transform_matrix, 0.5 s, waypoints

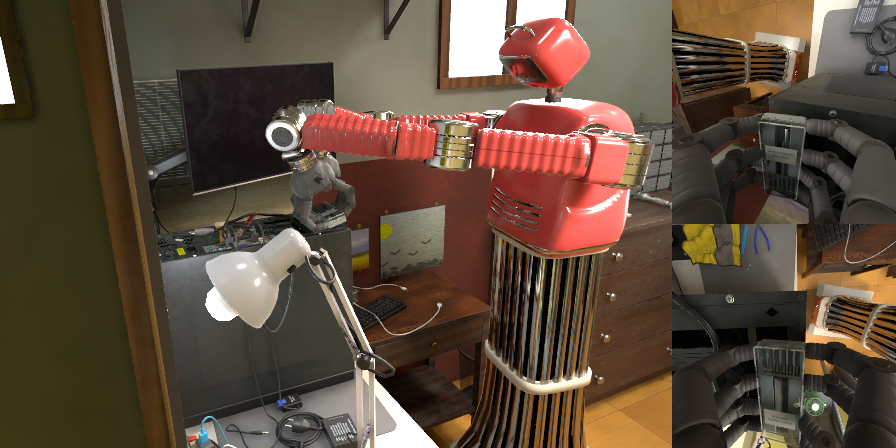R 597 -32 393, -3 0 -100, -99 -16 2, 40, tips 17 -30 132, 18 26 127, -18 25 127, -18 -30 132. L 590 38 407, -40 -15 -90, 89 14 -42, 42, tips 18 28 130, 18 -30 133, -18 -30 134, -18 26 130. Camera 841 1113 758, -22 -92 -31, -97 24 -3
right matrix: 0.158 -0.987 -0.025 0.597 -0.987 -0.158 0.003 -0.032 -0.007 0.025 -1.000 0.393; gripper: 0.040; thumb: 0.017 -0.030 0.132; index: 0.018 0.026 0.127; middle: -0.018 0.025 0.127; ring: -0.018 -0.030 0.132
left matrix: -0.192 0.894 -0.404 0.590 0.978 0.142 -0.152 0.038 -0.078 -0.425 -0.902 0.407; gripper: 0.042; thumb: 0.018 0.028 0.130; index: 0.018 -0.030 0.133; middle: -0.018 -0.030 0.134; ring: -0.018 0.026 0.130

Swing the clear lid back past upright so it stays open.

right matrix: 0.166 -0.983 0.079 0.600 -0.986 -0.165 0.017 -0.030 -0.004 -0.080 -0.997 0.392; gripper: 0.025; thumb: 0.018 -0.012 0.121; index: 0.018 0.007 0.123; middle: -0.018 0.008 0.125; ring: -0.018 -0.003 0.115
left matrix: -0.203 0.881 -0.427 0.586 0.976 0.147 -0.160 0.040 -0.078 -0.449 -0.890 0.406; gripper: 0.027; thumb: 0.018 0.015 0.127; index: 0.018 -0.004 0.119; middle: -0.018 -0.005 0.121; ring: -0.018 0.006 0.121
